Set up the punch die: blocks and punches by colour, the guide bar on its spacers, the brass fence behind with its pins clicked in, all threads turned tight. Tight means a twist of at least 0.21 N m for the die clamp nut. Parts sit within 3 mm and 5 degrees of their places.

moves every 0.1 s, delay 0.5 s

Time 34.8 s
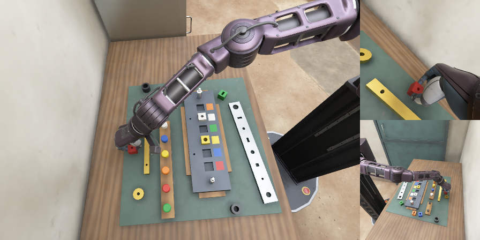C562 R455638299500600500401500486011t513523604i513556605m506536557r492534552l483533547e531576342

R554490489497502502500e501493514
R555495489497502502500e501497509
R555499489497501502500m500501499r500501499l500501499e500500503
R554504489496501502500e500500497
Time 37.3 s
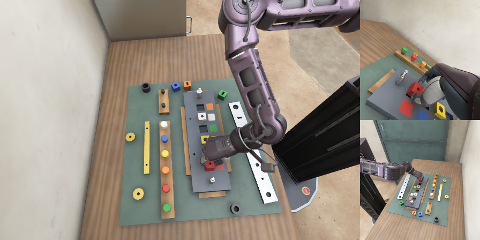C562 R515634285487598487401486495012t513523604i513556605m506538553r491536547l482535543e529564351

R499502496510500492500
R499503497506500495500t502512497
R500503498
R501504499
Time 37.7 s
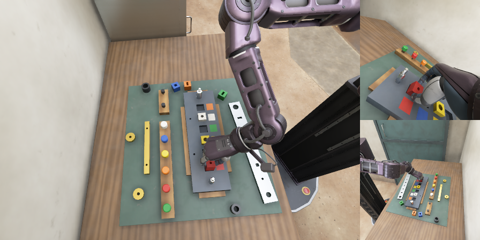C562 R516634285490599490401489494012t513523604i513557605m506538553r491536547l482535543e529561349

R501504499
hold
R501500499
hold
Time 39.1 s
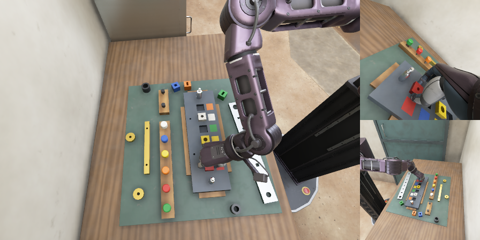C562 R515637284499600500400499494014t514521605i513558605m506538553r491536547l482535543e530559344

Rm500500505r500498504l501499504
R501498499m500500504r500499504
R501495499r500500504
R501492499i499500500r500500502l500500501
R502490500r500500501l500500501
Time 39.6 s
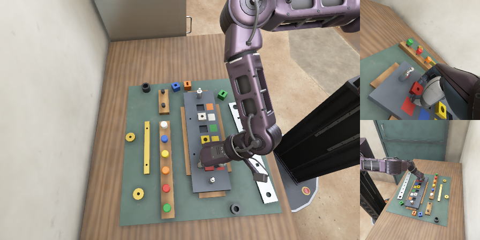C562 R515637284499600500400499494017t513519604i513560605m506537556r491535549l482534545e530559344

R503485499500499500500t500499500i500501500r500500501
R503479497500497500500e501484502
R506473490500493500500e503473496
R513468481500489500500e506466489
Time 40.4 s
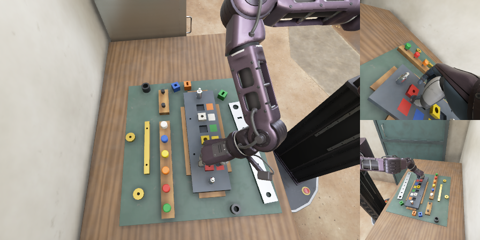C562 R515631284499600500400499492018t512518604i513561605m506536562r491534555l482533550e530555345

R524525463500483500500e503526472
R518533473500485500500e501536480
R512532483499489500500e499533492
R506526492499492500500e498531500
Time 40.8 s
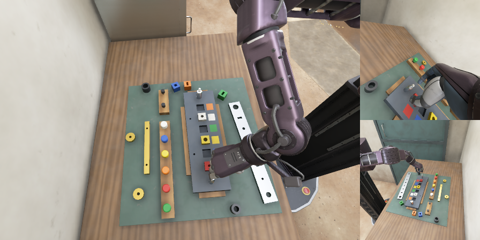C562 R522620273499600500404499473019t512518604i513561605m506536562r491534555l482533550e532544338

R503517498e498523503
R501508500500499500500e499511502
Re500504503
hold
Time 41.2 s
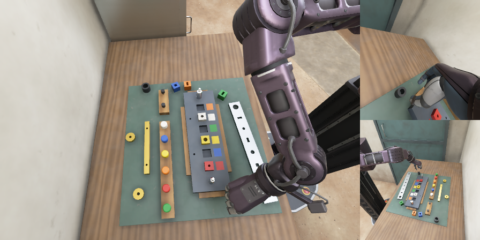C562 R531628257500600501413500451019t512518604i513561605m506536562r491534555l482533550e533552327

hold
R501503500500499500500
R501507501499499500500
R501512501
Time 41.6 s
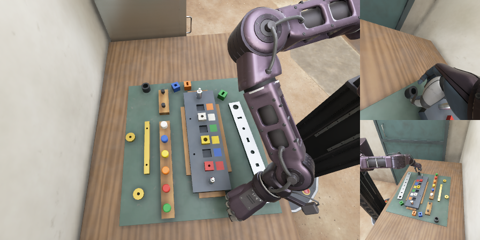C562 R532636255500600500417500445019t512518604i513561605m506536562r491534555l482533550e533562327

R502514500
R502510499
hold
R501500500
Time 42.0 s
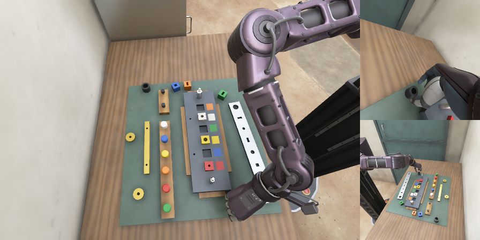C562 R532636255500600500417500444019t512518604i513561605m506536562r491534555l482533550e533562327

Rt500505500i499495500
hold
Rt500505500i500495500
Rt500505500i501494500
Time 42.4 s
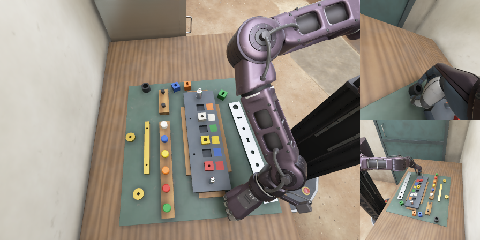C562 R532641255500600500417500444019t512518604i513561605m506536562r491534555l482533550e533566327

Rt500502500i501496500
Rt501504499i501495499
Rt501508497i501491497m500500498r500500498l500501498
Rt501512496i501488496m500500497l501500498
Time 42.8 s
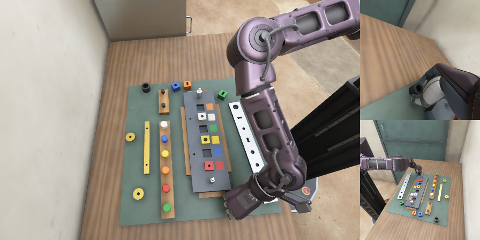C562 R532641256500600499417500444013t513521605i512558606m506536562r491534555l482533550e533566327

Rr500500497l501500498
R501497499t501513497m500500497l501500498
R501493500m500500497r500500498
R501487500r500500498l500500498
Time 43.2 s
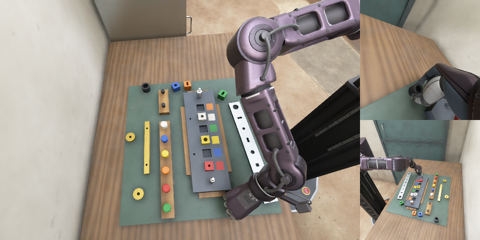C562 R532641256500600499417500444011t513522605i513555606m506536562r491534555l482533550e533566327

R500481501i502488497m500500497r500500498l500500498e498483502
R498473503
R495466506t501512497m500500497r500500498l500501498
R490460512
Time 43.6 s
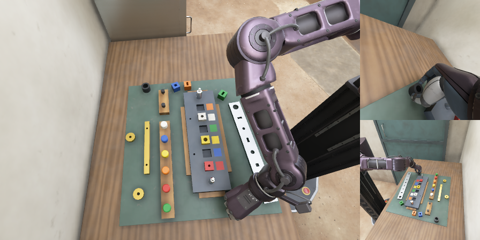C562 R532640255500600499417500444010t513523604i513555605m506536559r492534552l482533547e533566327

R485461517
R480468522m500501499r500501498l500501499e496476531
R477479525e497483532
R477493525e498492528
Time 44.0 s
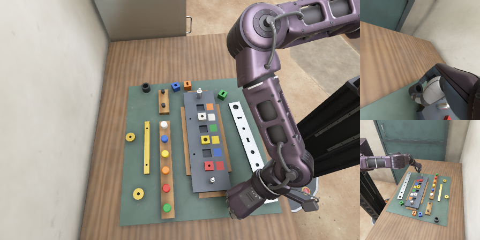C562 R531632256500600499417500444010t513523604i513555606m506536555r492534550l482533545e532561328

R480504522
R486510516
R492511509r500501499
R497508503
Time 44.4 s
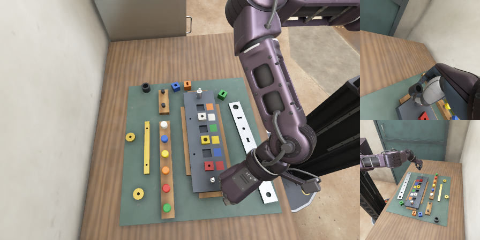C562 R524618264500600499417500444010t513523604i513555606m506537553r492534548l482535544e531550339

hold
hold
hold
R501502500500500501500
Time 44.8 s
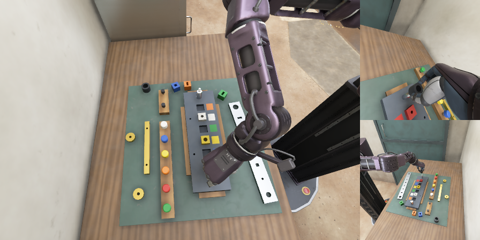C562 R517620273500600499417500444010t513523604i513555606m506537553r492534548l482535543e530550349

R501505500499500501500
R501507500499500501500
R501508500
R501509500
R502510499
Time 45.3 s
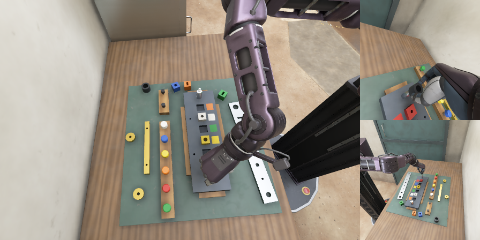C562 R516621273500600500417500444010t513523604i513555606m506537553r492535547l482535543e530551350

R502511499
R501513500
R501514500
R501514500
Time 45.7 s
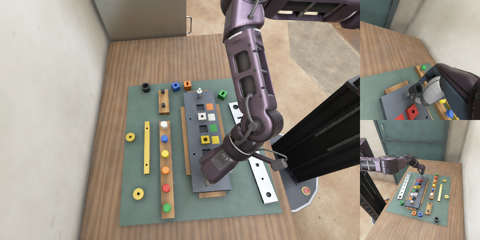C562 R516624273499600499417498444010t513523604i513555606m506537553r492535547l482535543e530553350

R502513499
R502511499e500506496
Re500502498
R501502500
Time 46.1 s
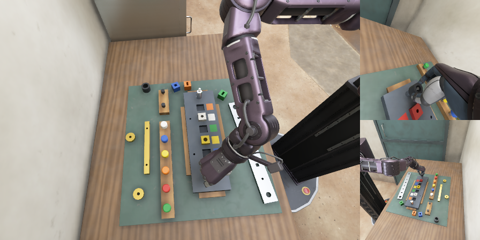C562 R516629273499600499417498444010t513523604i513555606m506537553r492535547l482535543e529557349

hold
hold
hold
Rt501506499i501494499
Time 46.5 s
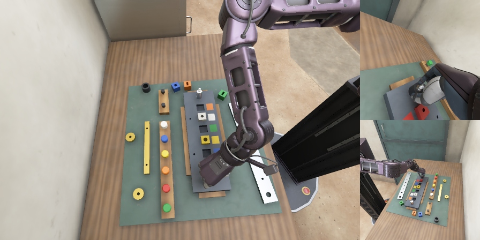C562 R516634273499600499417498444010t513523604i513555606m506537553r492535547l482535543e529561348

Rt500501500i500499500
Rt500498500i500502500
Rt500497500i500503500
hold
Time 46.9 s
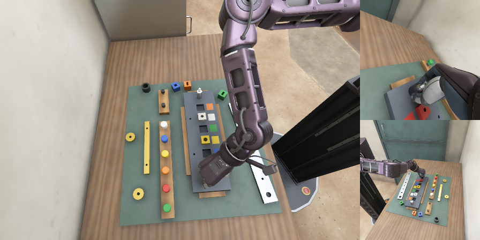C562 R516635273499600498417498444010t513523604i513555606m506537553r492535547l482535543e529561348

hold
Rt500500499
Rt500501500
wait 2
R501498500
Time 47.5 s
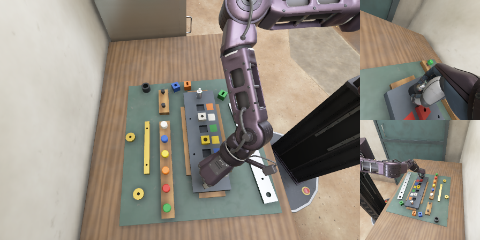C562 R516635273499600499417498444016t513520604i513559606m506537553r492535547l482535543e529561348

R501495500
R501491499i500501500m500500501r500500501l500500501
R502488499t500499500m500499505r500500503
R501484500500501500500t500502500i500497499m499499509r500498508l501498507
R499479501500502500500
R491476505500504500500m500500503r500499505e501482507
R479476511500507500500i500499500m500500502e501483512
R467480518500509500500e502485516
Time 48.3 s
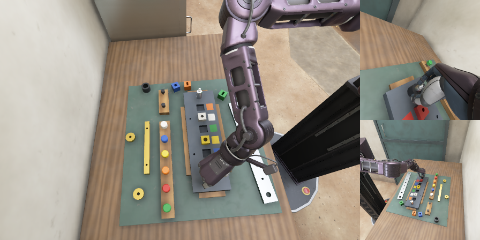C562 R516633273499600499417498444015t513521605i513559606m506537553r492535547l482535543e529560348

R458486523500511500500
R453492526501512500500m500501500
R451496526501513500500m500501500
R451501526501513500500
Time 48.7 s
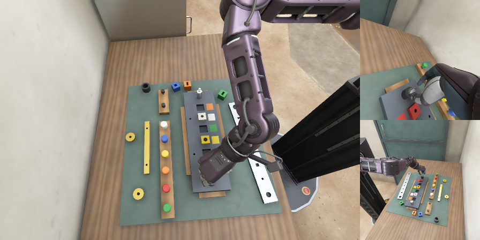C562 R514626274499600498416498446011t513523605i513557605m505536561r492533555l482533550e530555350

R452505526500513500500e499506502
R454511525500513500500
R455517524500513501500
R463523520501511501500
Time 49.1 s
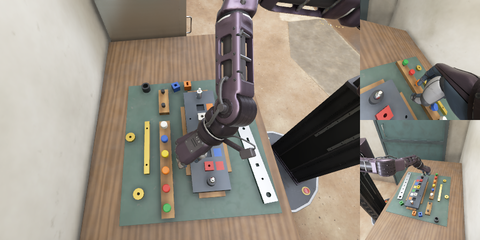C562 R498620284499600499409499459011t513523605i513557605m505536562r492534555l482533550e531551357

R474529514501509501500
R487529507500507501500
R495525503500505501500
R500516500
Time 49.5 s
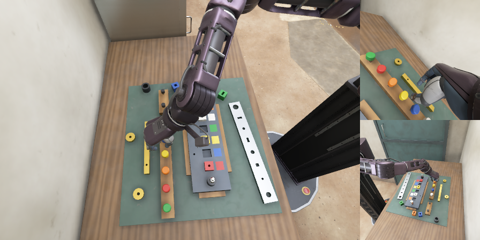C562 R478622295500600499403500477011t513523605i513556605m505537562r492534555l482533550e530554358

R502507499500501500500
hold
hold
R501503499
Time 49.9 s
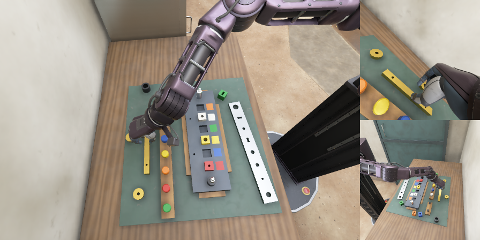C562 R466633302500600500400500490011t513523605i513556605m505537562r492534555l482533550e530563354

R501507498501500500500e501501494
R501512498
R501514499
R502510500
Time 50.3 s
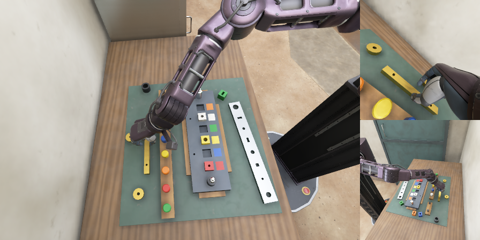C562 R466637302500600500400500493011t513523605i513556605m505537562r492534555l482533550e530566352

hold
hold
Rt500505500i500495500
hold
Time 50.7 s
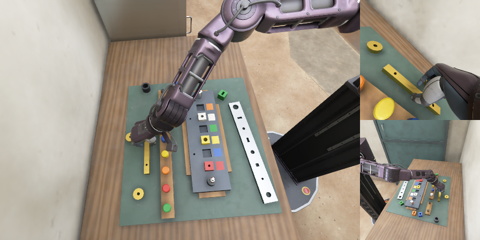C562 R466640302500600500400500493011t513523605i513556605m505537562r492534555l482533550e530566350

Rt499505500i500495500
Rt500505500i500499500
Rt500504499i501495499
Rt501511496i502488496m500500498r500500498l500500498
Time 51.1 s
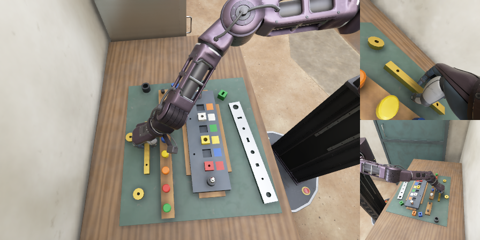C562 R466643302500600500400500493011t513523605i513556605m505537562r492534555l482533550e530568350

Rt502518493i504480492m500500497
Rt502520492i503479491r500500497
Rt502520492m500500497l501500498
R501497499i497480491r500500498
R501494499t500521491i491481491m500500497r500500498l501500498
R503487500t505520492r500500498l500500498
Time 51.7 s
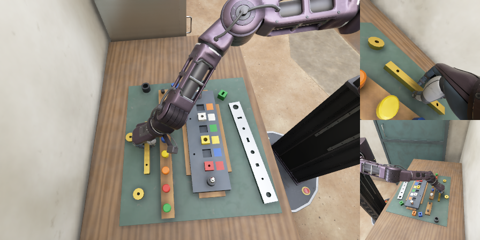C562 R466643302500600500400500493004t513528605i513552606m505537562r492534555l482533550e530568350

R505478501t511519492i500480491m500500497r500500498l500500498
R511470502500500501500
R518465503t511520492m500500498r500501498l500500498
R527465506i502481492m500501498e502473525
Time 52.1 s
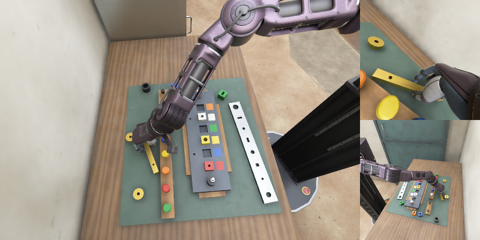C562 R466643302500600500400500493001t512529604i524549605m505537558r492533552l483533547e530568350

R536468508t504521491l500501499e504473528
R544477510t499521492r499501499e505480528
R547486511e506486527
R548499511
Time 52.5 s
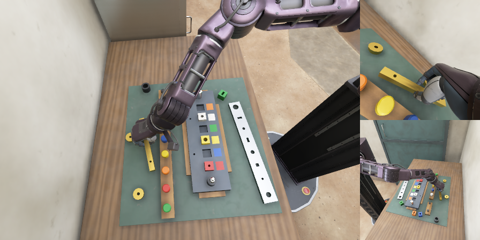C562 R468636302500600500400500493003t511528604i515551605m505537555r492533550l483533545e530563353

R546508510t499520492i500479491r500501499l500501499
R538516508
R529520506
R518520504t504520492
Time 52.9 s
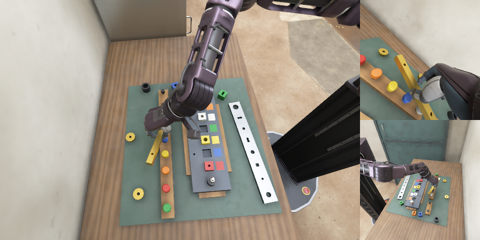C562 R481624305499600500400499493004t519528604i516551606m505538553r492534548l482534544e531554364

R510516502t507520492i498479490r500501500e499507497
R504509500
R502502499
Rt507521491i503481492
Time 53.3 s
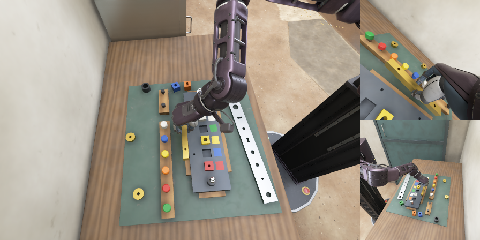C562 R499626309499600500400499493004t515528604i519551606m505538553r492536547l482535543e533554372

hold
Rt502521492
R501498500500498500500t499521492i496479490
R501497500501494500500t502521491i495478489
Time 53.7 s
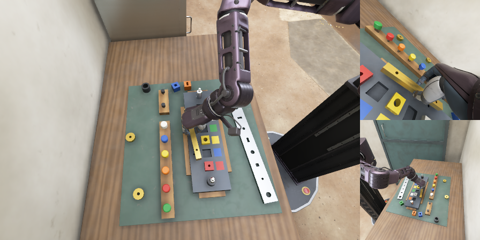C562 R503633310499600500400499493004t513528604i514551605m505538553r492536547l482535543e533557371

R501497500501492500500
R502496500501491500500t510520491i500479490
R502499500501493500500t506521491i503482492
R502503499t501520492i503482493
